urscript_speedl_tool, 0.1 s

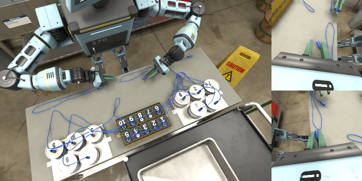R -164 817 490, 73 61 30, 40 -3 -92, 12. L 72 827 514, -74 58 -34, -42 0 91, 27. Base. Camera 876, -1 90 44, 100 1 0

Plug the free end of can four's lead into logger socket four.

speedl(in_tool([0.082, 0.118, -0.222, 0.11, -0.71, -0.40]), a=5) # right
rq_move(255) # right
speedl(in_tool([-0.001, 0.014, 0.009, 0.17, -0.01, -0.12]), a=5) # left
rq_move(194) # left
set_base([0.000, 0.000, 0.00])
